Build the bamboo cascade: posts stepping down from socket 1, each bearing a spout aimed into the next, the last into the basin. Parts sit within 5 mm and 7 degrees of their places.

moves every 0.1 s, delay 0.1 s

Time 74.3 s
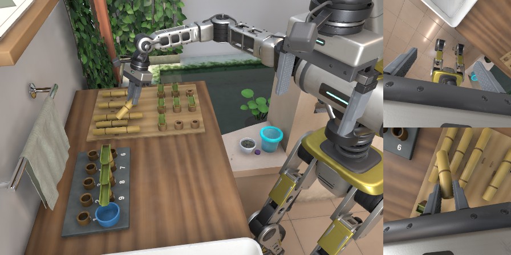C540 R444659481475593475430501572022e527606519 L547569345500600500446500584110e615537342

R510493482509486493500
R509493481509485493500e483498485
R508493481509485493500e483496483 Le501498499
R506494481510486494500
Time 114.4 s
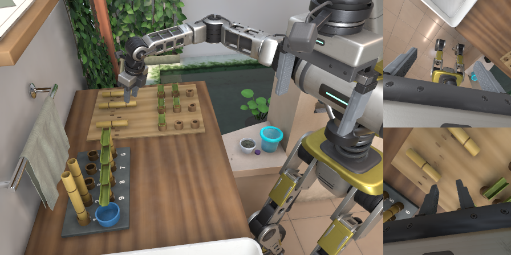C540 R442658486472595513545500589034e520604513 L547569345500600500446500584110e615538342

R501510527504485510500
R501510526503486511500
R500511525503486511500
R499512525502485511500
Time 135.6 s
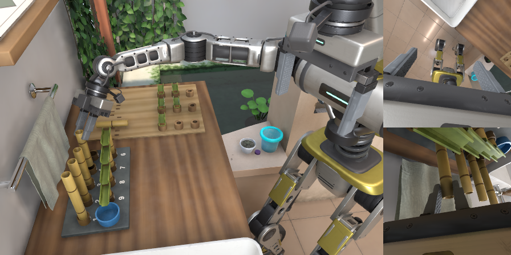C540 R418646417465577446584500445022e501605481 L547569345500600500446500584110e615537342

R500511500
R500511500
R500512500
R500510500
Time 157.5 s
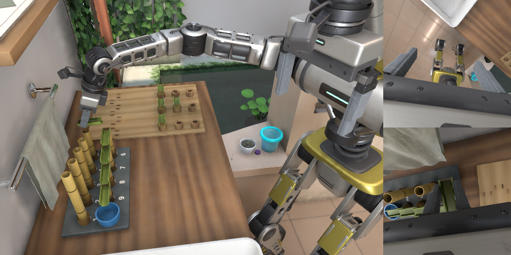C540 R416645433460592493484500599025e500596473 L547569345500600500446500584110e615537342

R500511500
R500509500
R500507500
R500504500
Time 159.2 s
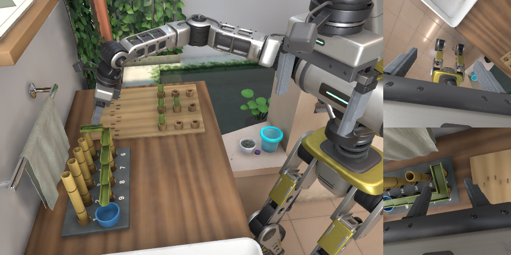C540 R427642440459591494485500599066e505594490 L547569345500600500446500584110e615537342

R537509537500501501500
R536510537499501501504
R536511537
R536511538500501500500
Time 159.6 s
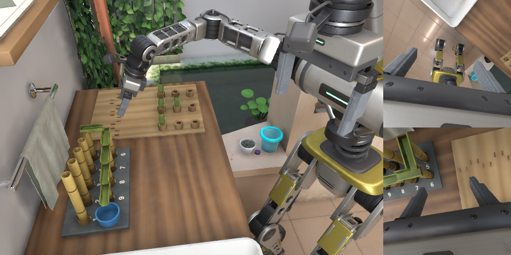C540 R443646457456590494486500599083e518599511 L547569345500600500446500584110e615537342

R535511538500501501500
R535512537500501501500
R535511537500501501500
R535511537500501501500e550524520
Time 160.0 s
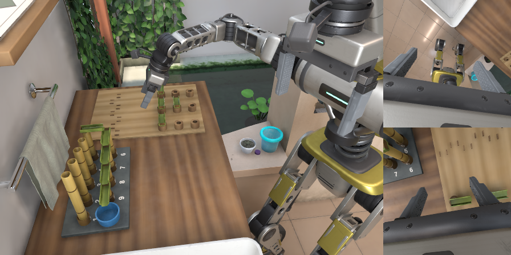C540 R458650474455589494488500599083e536608525 L547569345500600500446500584110e615537342

R535511537e550525514
R535512536e551521510
R535513537e553517506
R534515536e552514502
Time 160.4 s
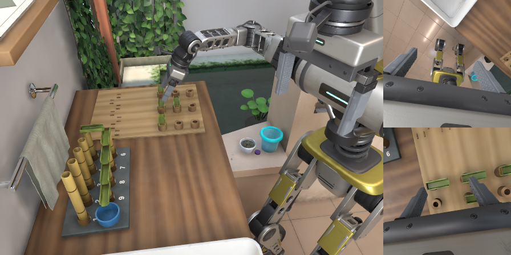C540 R474655490453588494489500599083e559618533 L547569345500600500446500584110e615537342

R532517535e550511498
R524520529e538508496
R512523518e522506497
R504519509
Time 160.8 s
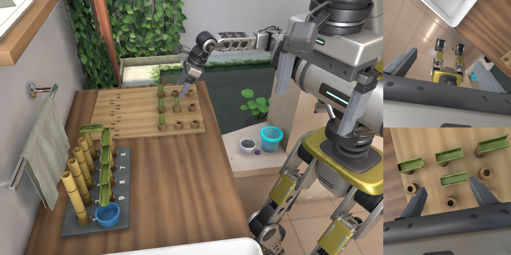C540 R487663505453588494489500599083e580624532 L547569345500600500446500584110e615537342

hold
hold
R500500500
hold
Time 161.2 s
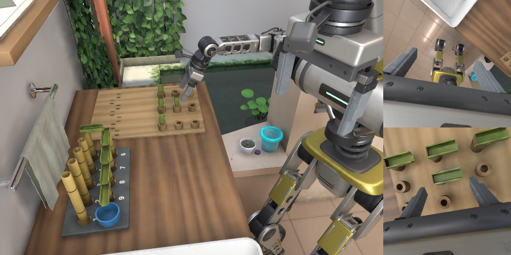C540 R488668507454588494489500599083e583625532 L547569345500600500446500584110e615537342

R497505499
R493512498500501501500
R491516499
R491515499
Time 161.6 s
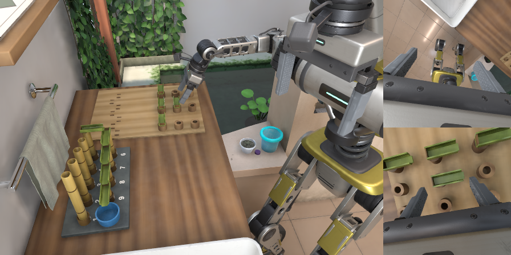C540 R486671507453588495489500599083e581625532 L547569345500600500446500584110e615537342

R493513499
R496509500
R497505500
hold
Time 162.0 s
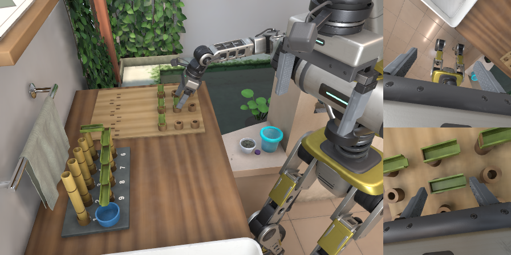C540 R484676507453588495490500599083e578625532 L547569345500600500446500584110e615537342

R499501500
R500500500501500500471e500503499
hold
hold
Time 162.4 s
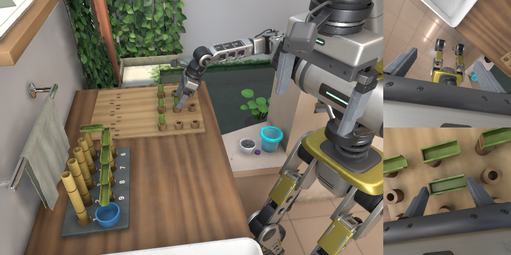C540 R483677507453588496489499599067e578626532 L547569345500600500446500584110e615537342

hold
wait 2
R500483500
R499466498
R491460488e484492503
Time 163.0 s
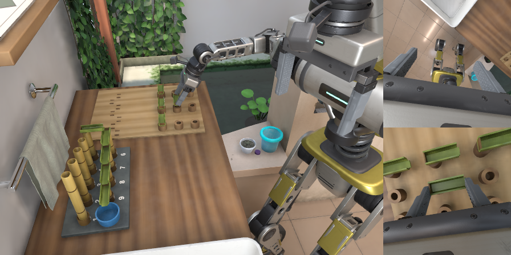C540 R483671507453588496490499599067e578625532 L547569345500600500446500584110e615537342

R481462477e467493502
R473470467e456489501
R469478461e448484497
R467482459e447483493
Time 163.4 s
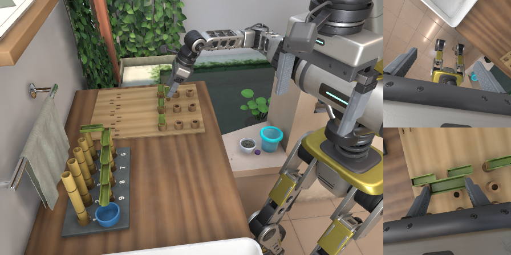C540 R475657495453588496489499599067e565621533 L547569345500600500446500584110e615537342

R467483459
R467484459
R467485458
R467485458499499500500
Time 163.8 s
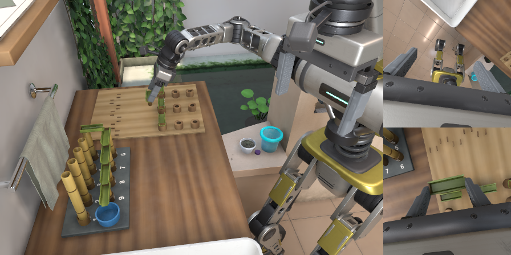C540 R460649477453588496490499599067e542611528 L547569345500600500446500584110e615537342

R467485458
R467485458500499500500
R467485458500498500500
R467485458e468478462
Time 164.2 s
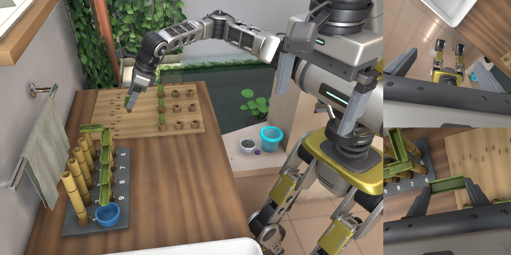C540 R445643458454589495488500599067e522601515 L547569345500600500446500584110e615537342

R467485459
R467485459500499501500
R467488458500498500500
R467490458
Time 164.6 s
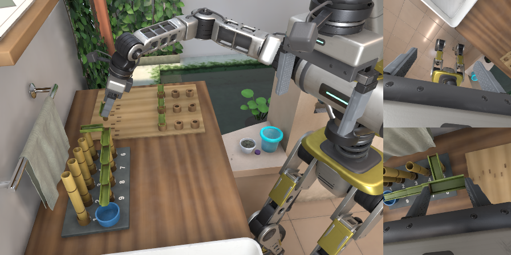C540 R431636439454589494486500599067e509592496 L547569345500600500446500584110e615537342

R469494460500499501500
R476504470500498501500
R485513483
R493511494
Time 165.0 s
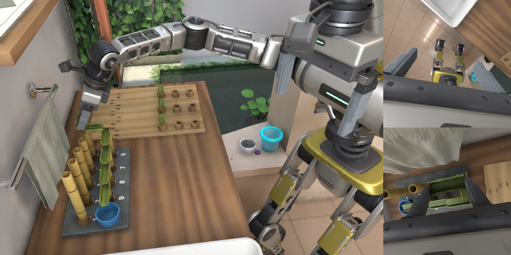C540 R419636423455589493484500599067e501591473 L547569345500600500446500584110e615537342

hold
R500500500
hold
hold
R500503501
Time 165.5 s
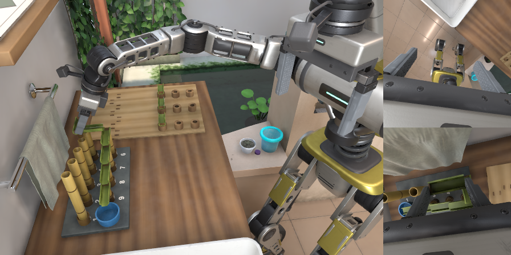C540 R418638422454589492484500599067e500592471 L547569345500600500446500584110e615537342

R500507500500501501500
R500510500
R500510501
R500511501
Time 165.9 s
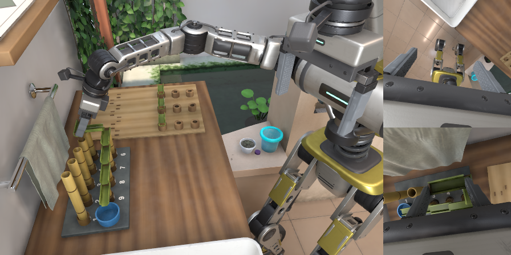C540 R418641422453588493485500599067e500593471 L547569345500600500446500584110e615537342

R500512500
R500510500
R500507500
R500504500
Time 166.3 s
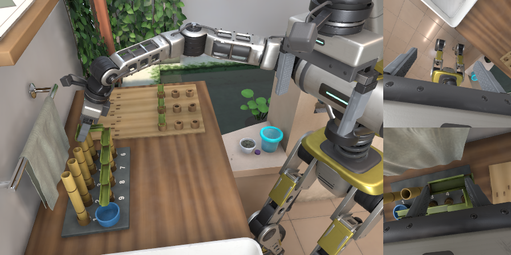C540 R418645422453588493485500599067e500595472 L547569345500600500446500584110e615537342

hold
hold
R500500500501500500514
hold
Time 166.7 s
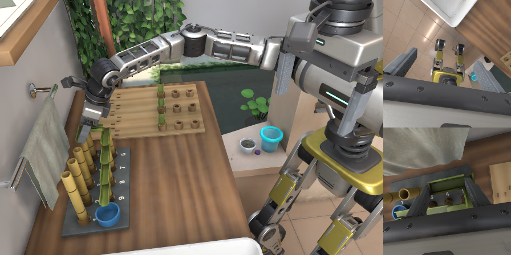C540 R418646422453588493485500599067e500596472 L547569345500600500446500584110e615537342

hold
R500500500
R501498500
R506490501e502490505
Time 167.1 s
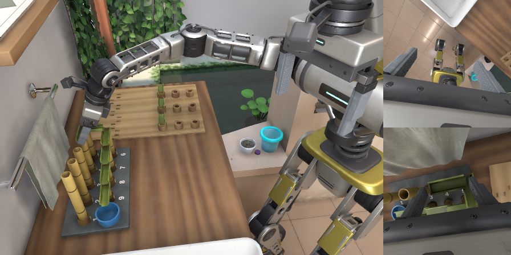C540 R418646422453588494485499599081e500596471 L547569345500600500446500584110e615537342

R513481504e505488515
R524480512e509489530
R533486523
R537498531
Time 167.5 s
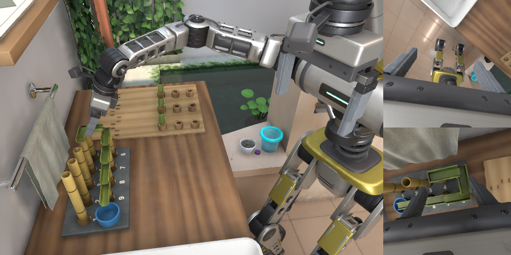C540 R426639426453588494485499599081e502591479 L547569345500600500446500584110e615537342

R537509535
R537516536500500499500
R537517536
R536517537
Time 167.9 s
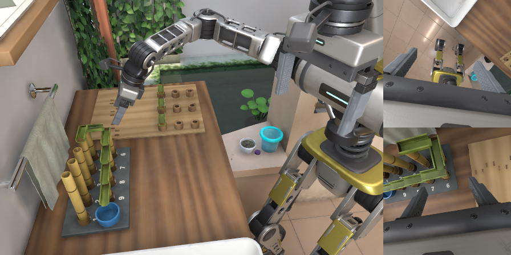C540 R442643442453588493485499599081e511594500 L547569345500600500446500584110e615537342

R536517537500501499503
R536518537
R536518537500501499500
R535518536
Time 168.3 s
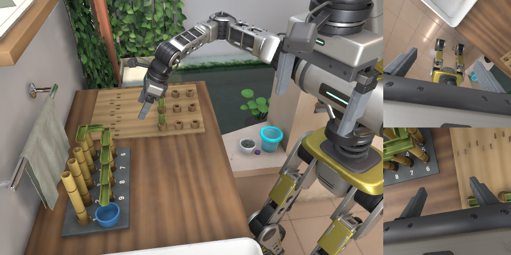C540 R458651458453588494486500599084e525603518 L547569345500600500446500584110e615537342

R534519536500502500500e546525525
R533521535
R529524531500501499500
R517526522
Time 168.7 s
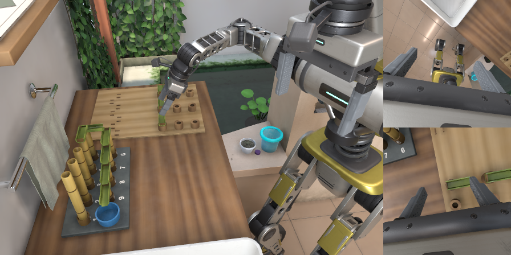C540 R474661476453588494488500599084e550615531 L547569345500600500446500584110e615537342

R506525511
R501515505
hold
hold
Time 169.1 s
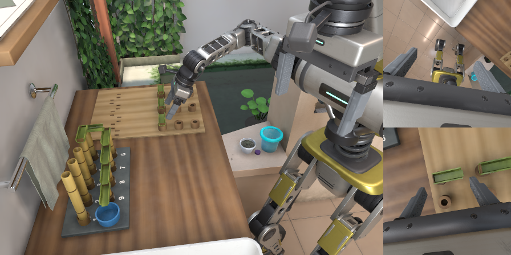C540 R476668479454589495488500599084e553615532 L547569345500600500446500584110e615537342

hold
R495508499500501500500
R491515499
R490517499500501500500
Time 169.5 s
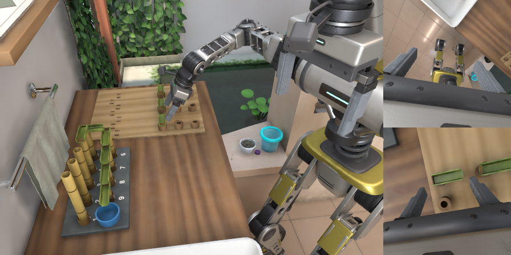C540 R475670479454589495489500599084e552615532 L547569345500600500446500584110e615537342

R491515499
R494511499e494502498
R497507500e497501499
R498503500e498501499
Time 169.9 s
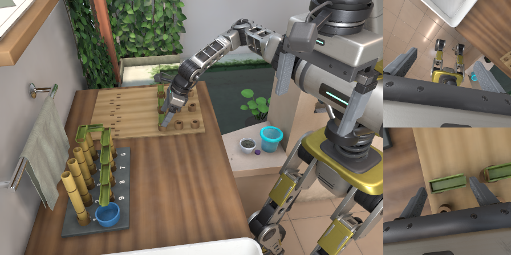C540 R471676478454589495490500599084e548614530 L547569345500600500446500584110e615537342

R499502500e499499500
hold
hold
hold
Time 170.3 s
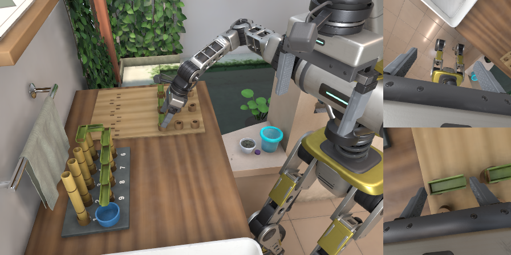C540 R471677478454589495490500599084e547614530 L547569345500600500446500584110e615537342

R500500500500500500470
hold
hold
hold
hold
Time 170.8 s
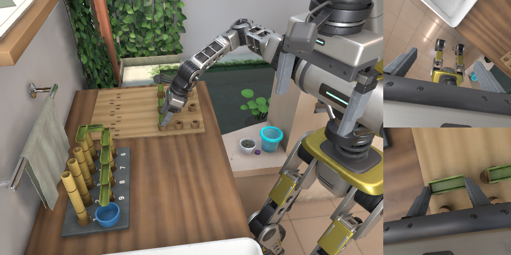C540 R471677478454588495490500599067e547614530 L547569345500600500446500584110e615537342

hold
R500483500
R499465498
R494457491
R487457481
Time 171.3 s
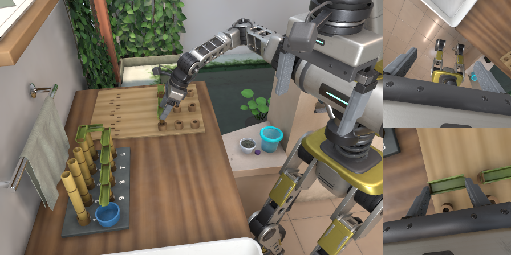C540 R471667478454588495490500599067e548614530 L547569345500600500446500584110e615537342

R479461472
R474467466
R473472463
R472475461
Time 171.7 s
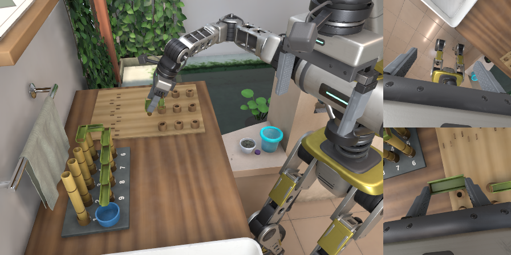C540 R461650464454589495490500599067e534608524 L547569345500600500446500584110e615537342

R471476460e463474467
R471478460500499501500
R470478460
R470480459500498501500
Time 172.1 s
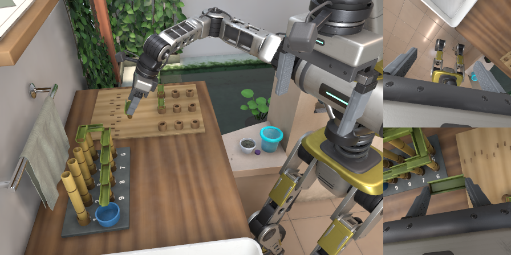C540 R449640447454589495489499599067e518597510 L547569345500600500446500584110e615537342

R470481458
R470482458499499501500
R470484458499498500500
R470486458
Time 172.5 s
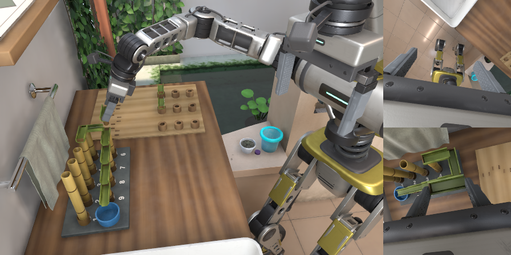C540 R435631428454588494487500599067e507589490 L547569345500600500446500584110e615537342

R469492458500499501500
R470498460
R479509471500499501500
R488516484500498501500
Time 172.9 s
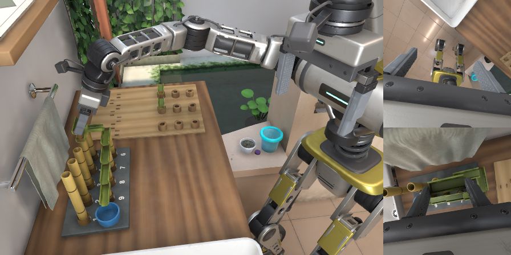C540 R423629409454588493485500599067e501587465 L547569345500600500446500584110e615537342

R494512495500499501500
R498505500
hold
hold
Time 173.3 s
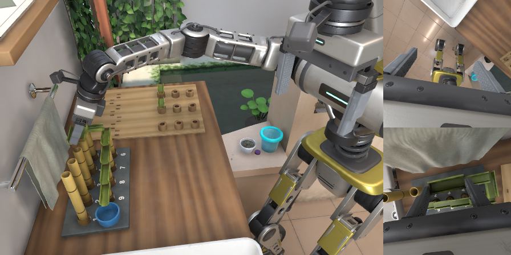C540 R421633407453588492484500599067e500590459 L547569345500600500446500584110e615537342

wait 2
R500504500500500501500
R500508501500501502500
R499510501
R500511500
